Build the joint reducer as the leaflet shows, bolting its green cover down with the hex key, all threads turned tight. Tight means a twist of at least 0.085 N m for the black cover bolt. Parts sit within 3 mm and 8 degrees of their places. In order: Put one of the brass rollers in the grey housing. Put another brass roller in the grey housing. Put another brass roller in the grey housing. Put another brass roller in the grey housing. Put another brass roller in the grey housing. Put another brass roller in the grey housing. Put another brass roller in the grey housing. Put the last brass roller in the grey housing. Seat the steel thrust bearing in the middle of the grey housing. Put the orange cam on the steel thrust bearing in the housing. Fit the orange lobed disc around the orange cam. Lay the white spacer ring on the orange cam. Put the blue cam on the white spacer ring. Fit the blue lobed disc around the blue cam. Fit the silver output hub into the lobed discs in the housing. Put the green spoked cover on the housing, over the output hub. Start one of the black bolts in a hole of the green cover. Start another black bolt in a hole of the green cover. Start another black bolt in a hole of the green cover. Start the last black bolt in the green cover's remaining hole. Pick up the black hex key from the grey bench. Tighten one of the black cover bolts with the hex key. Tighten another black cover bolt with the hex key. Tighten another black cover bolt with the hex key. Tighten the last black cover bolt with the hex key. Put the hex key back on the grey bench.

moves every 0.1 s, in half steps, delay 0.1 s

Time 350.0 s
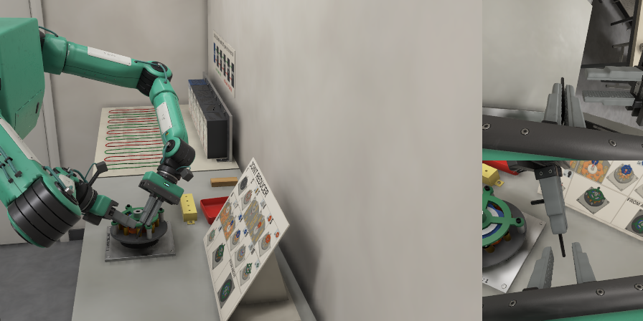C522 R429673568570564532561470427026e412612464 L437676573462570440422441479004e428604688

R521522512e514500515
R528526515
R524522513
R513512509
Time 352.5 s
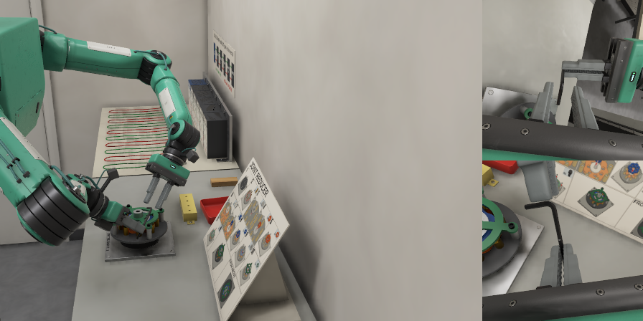C522 R436679571570564532561469427004e415613468 L441664587466576444420446475025e426592699

R485494506505506508500 L484444606534502478500
R473492511512514515500 L476452609538502478500e479392551
R463498512521532530500 L472462612538502478500e473398543
R457506509531548545500e491528507 L472468614540502475500
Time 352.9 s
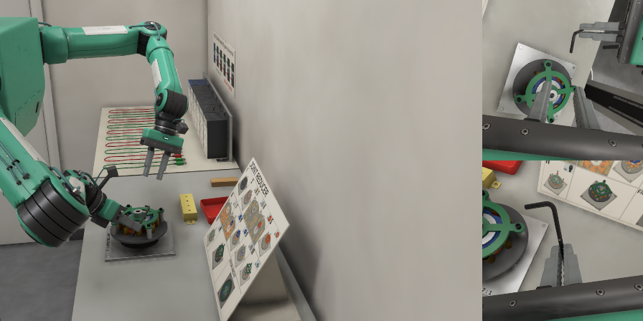C522 R432678572567568531557479421004e414615469 L437654606478590463413464466030e423575708

R452510505534560555500e484532504 L471474618540502475500
R454510501532566557500e478530502 L471476616538502478500
R453516495529574557500e476534503 L471484616534502480500
R455516493524578556500e476534503 L476490605527502485500
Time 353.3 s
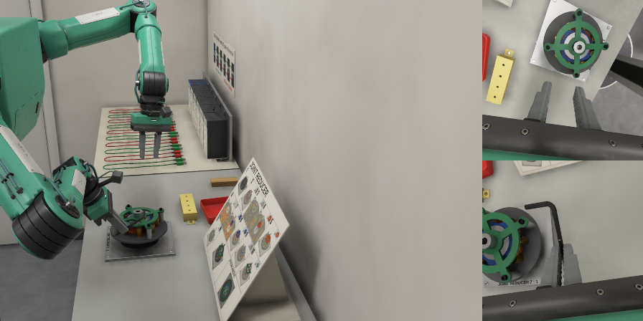C522 R422680573548585523517517403004e411622470 L431649631494599489409490460030e414557717

R456518489520580554500e472536503 L481498585517502490500
R456518487514582551500e472536501 L486502558509500495500
R458520481507578545500e472532501 L491502529
R459524476502570538500e470528497
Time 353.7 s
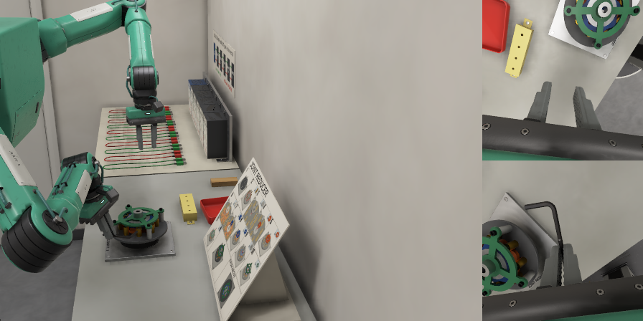C522 R412685570520597512445522419004e404631470 L428649647501600499408500460030e404553727

R458534468501548524500e462518484
R460546462499524512500
R465564456500508504500
R471578455
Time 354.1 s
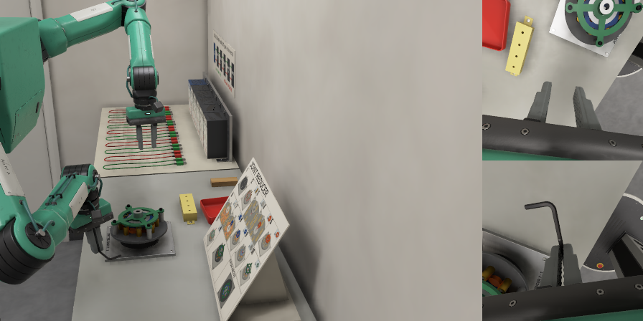C522 R405693564510599509426514434004e397634467 L428649647500600500408500460030e404553727

R482572468
R492556485e487504495
R498540496
R500528500
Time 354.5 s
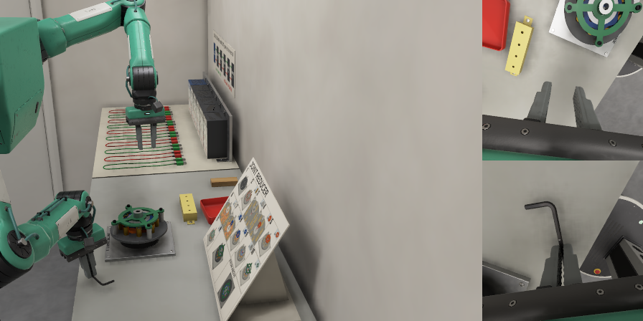C522 R403708558510599509426514434004e389635462 L428649647500600500408500460030e404553727

R496514500
hold
hold
hold
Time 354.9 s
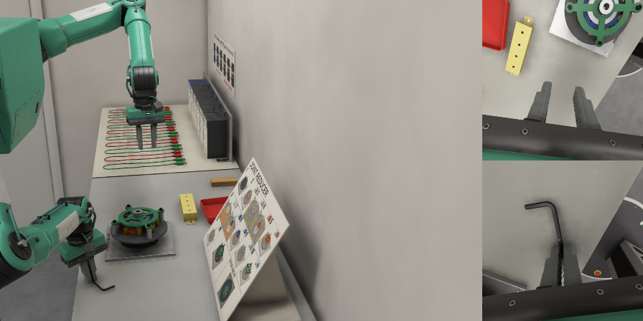C522 R402710558510599509426514434004e389635463 L428649647500600500408500460030e404553727

R500498500500500500518
hold
hold
hold
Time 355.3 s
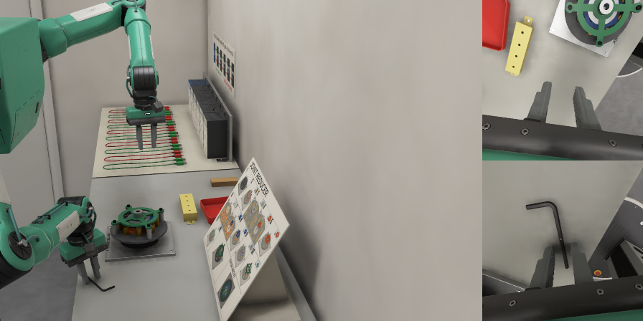C522 R403710558510599509426514434022e389635463 L428649647500600500408500460030e404553727

R498496498
R498478500
R500454500
R502432502498500502500
R509416505498502502508e530478501
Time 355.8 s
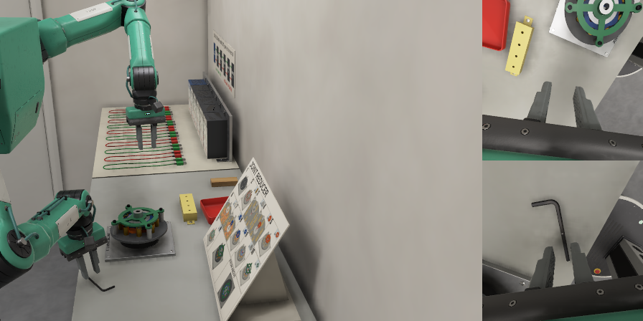C522 R403704558510599509426514434022e389634462 L428649647500600500408500460030e404553727

R525402509496504504500e547474509
R541394508493504507500e556470516
R558392498491506509500e558460514
R568402482491506511500e551450504
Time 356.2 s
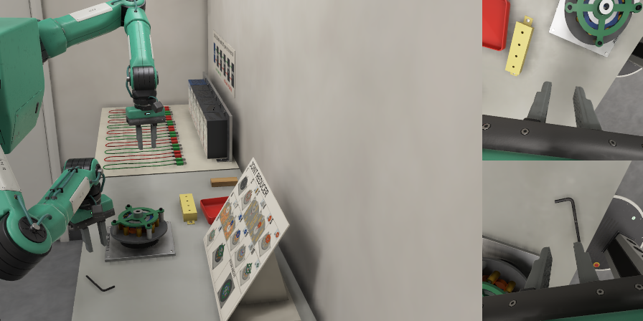C522 R409683559507600506424509436030e398629463 L428649647500600500408500460030e404553727

R563426455493504509500
R553448434495504507500
R533474432496504504500
R516494448
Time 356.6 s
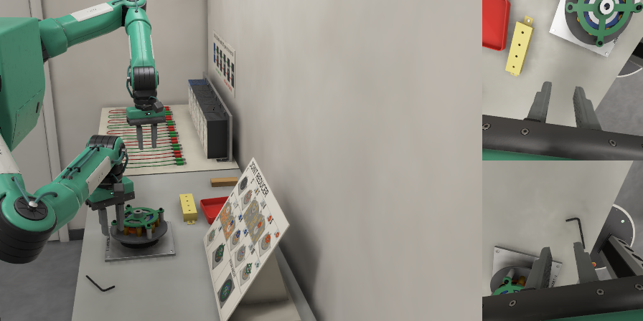C522 R422669549501600501421501438030e403617459 L428649647500600500408500460030e404553727

R505502473498500500500
hold
R500500500
hold
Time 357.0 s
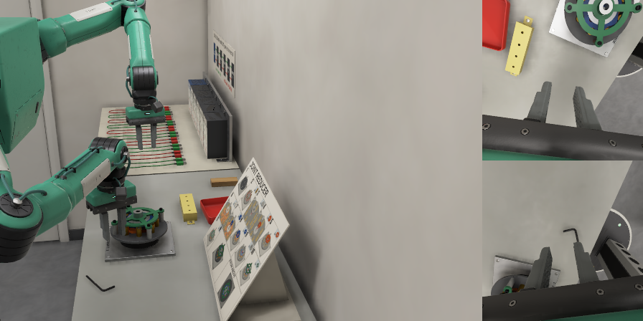C522 R423669544500600500421500439030e399614454 L428649647500600500408500460030e404553727

hold
hold
hold
hold
R498498500
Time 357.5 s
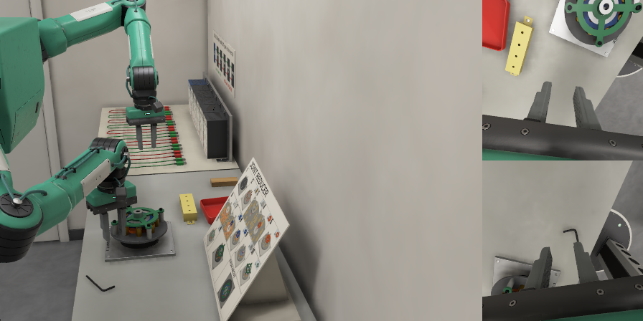C522 R423669544500600500421500439030e399614454 L428649647500600500408500460030e404553727

hold
hold
hold
hold
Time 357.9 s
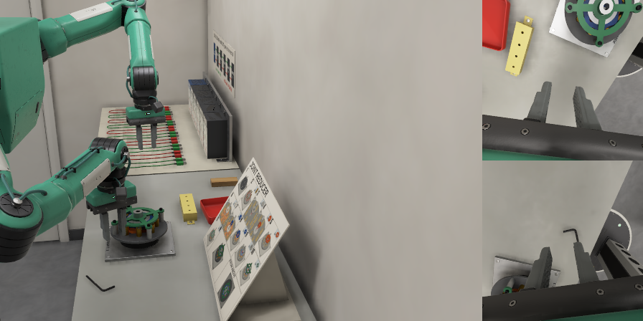C522 R423669544500600500421500439030e399614454 L428649647500600500408500460030e404553727

hold
hold
hold
hold
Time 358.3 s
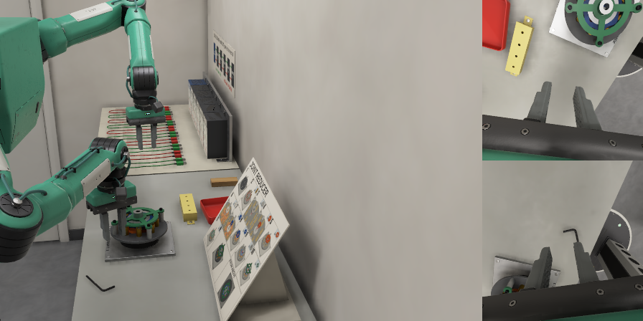C522 R423669544500600500421500439030e399614454 L428649647500600500408500460030e404553727

done
